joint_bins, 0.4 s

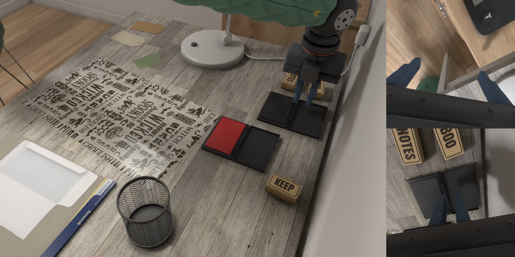R joints -56 134 28 64 128 -69 -46, 906 -665 49, 2 -1 -100, 71 -70 2, 16. L joints 96 14 -85 71 93 -98 57, 911 -57 137, 0 0 -100, 0 -100 0, 110. Torso joints 435. Camera 509 -1089 510, 20 65 -73, 95 -31 -1

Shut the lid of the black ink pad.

117 128 131 118 130 128 121 37 128 128 128 128 128 128 128 255 128
